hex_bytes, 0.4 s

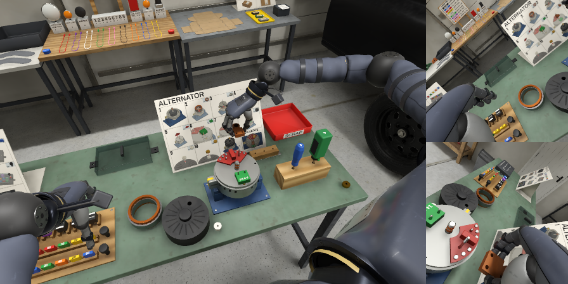R 62 594 633, 1 100 -1, -96 0 -28, 29, tips 15 25 124, 23 69 125, 6 68 126, -10 43 56, -22 42 51. L -283 481 254, 0 100 0, 25 0 -97, 96, tips 15 12 123, 21 -106 124, 4 -106 125, -13 -107 122, -28 -104 102. Base. Camera 804, -3 71 70, 100 4 0

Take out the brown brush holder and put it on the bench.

7CB801CA0800800800DAB800800800800800800800800800800800800800800800800800800800800800000800800800800800800800800800800800800800800800800800800
